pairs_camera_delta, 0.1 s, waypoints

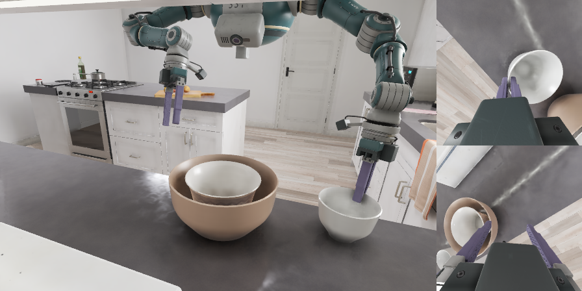R -131 -69 683, -10 99 -3, -48 -2 88, 80. L 329 118 576, -13 96 26, -76 7 -65, 6. Camera 391, 2 -93 -36

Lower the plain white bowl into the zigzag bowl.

R: position x=+0 y=+0 z=+0 rotation rx=+0.0 ry=+0.1 rz=-0.1 | L: position x=+1 y=-28 z=-11 rotation rx=+0.1 ry=+0.7 rz=+0.5 grip=-6
